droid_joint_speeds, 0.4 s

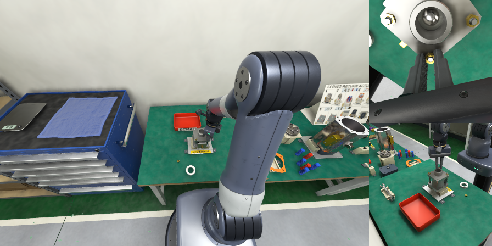R joints 1 28 107 0 45 -63, 423 -4 143, 1 0 -100, 89 -46 1, 13. Torso joints 532. Base. Head -3 50. Camera 18 149 753, 64 -3 -77, -5 -100 0

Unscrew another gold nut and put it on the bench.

[-0.01, 0.00, 0.00, -0.02, 0.00, -2.06, 0.91, 0.000, 0.000, 0.000, 0.000, 0.00, 0.00]
